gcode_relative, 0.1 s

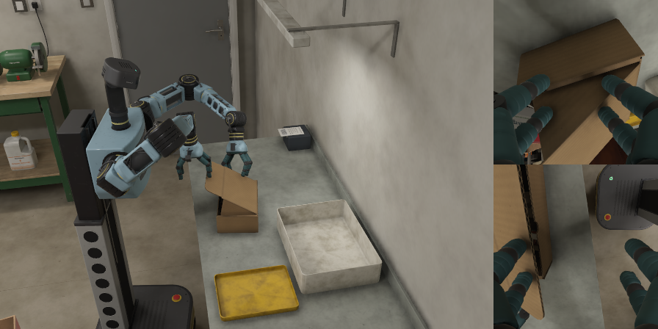R 305 -2 197, 7 0 -100, -100 1 -7, 92, tips 19 -54 131, 19 54 131, -19 55 131, -19 -54 131. L 460 118 114, 0 -50 -87, 94 -30 18, 48, tips 19 32 131, 19 -32 131, -19 -32 131, -19 32 132. Base. Camera 522 -1576 1222, -1 85 -53, 100 0 -2

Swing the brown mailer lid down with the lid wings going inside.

T1 G91 G1 X0.0 Y0.0 Z0.0 A0.0 B0.0 C0.0 S92.0
T2 G91 G1 X4.6 Y3.1 Z2.5 A0.0 B0.0 C0.0 S48.4
